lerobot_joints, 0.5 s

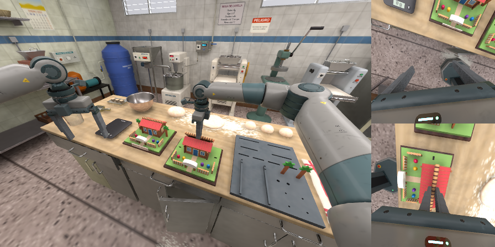R joints 99 27 -99 89 -82 86 -2, 657 -126 145, 0 0 -100, 89 -46 0, 13. L joints 105 57 -89 102 -79 102 -133, 575 366 252, 0 0 -100, 0 -100 0, 128. Torso joints 752. Base. Camera 144 -6 594, 81 -7 -58, -9 -100 0
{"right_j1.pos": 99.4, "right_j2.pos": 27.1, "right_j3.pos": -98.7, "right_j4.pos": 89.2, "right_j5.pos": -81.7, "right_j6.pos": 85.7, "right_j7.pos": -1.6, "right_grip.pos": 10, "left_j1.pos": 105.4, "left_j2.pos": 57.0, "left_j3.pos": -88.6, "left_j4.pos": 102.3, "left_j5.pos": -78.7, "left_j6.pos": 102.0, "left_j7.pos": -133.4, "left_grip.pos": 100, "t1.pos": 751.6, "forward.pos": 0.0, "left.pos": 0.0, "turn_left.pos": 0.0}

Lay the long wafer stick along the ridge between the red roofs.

{"right_j1.pos": 99.3, "right_j2.pos": 27.2, "right_j3.pos": -98.8, "right_j4.pos": 89.3, "right_j5.pos": -81.8, "right_j6.pos": 85.6, "right_j7.pos": -1.7, "right_grip.pos": 7, "left_j1.pos": 105.4, "left_j2.pos": 57.0, "left_j3.pos": -88.6, "left_j4.pos": 102.3, "left_j5.pos": -78.7, "left_j6.pos": 102.0, "left_j7.pos": -133.4, "left_grip.pos": 100, "t1.pos": 751.6, "forward.pos": -0.1, "left.pos": 0.0, "turn_left.pos": 0.0}
